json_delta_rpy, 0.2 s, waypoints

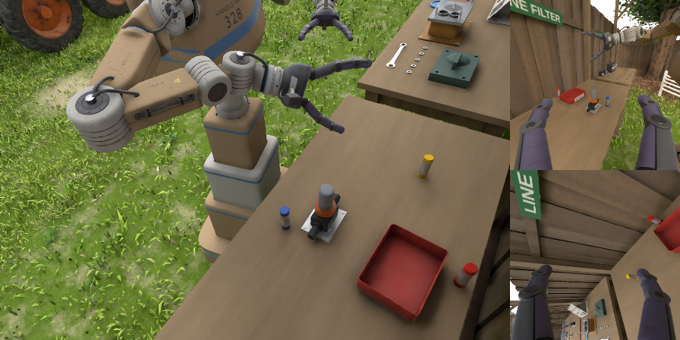R 460 -303 1281, 93 24 -28, -21 -27 -94, 126, tips 0 -74 146, 0 74 147. L 317 103 1194, 24 -97 -7, -97 -24 6, 126, tips 0 75 146, 0 -74 147. Base. Camera 529 -886 1711, -32 59 -74, 93 36 -11

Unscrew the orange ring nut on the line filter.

{"right": {"position": {"x": 14.0, "y": 7.7, "z": 4.4}, "rotation": {"roll": 32.0, "pitch": 6.1, "yaw": -11.6}, "index": {"index_x": 0.0, "index_y": -0.1, "index_z": 0.0}}, "left": {"position": {"x": 0.1, "y": 0.2, "z": -0.1}, "rotation": {"roll": -0.1, "pitch": -0.1, "yaw": 0.0}}, "base": {"forward": 0.3, "left": 0.0, "turn_left": 0.0}}
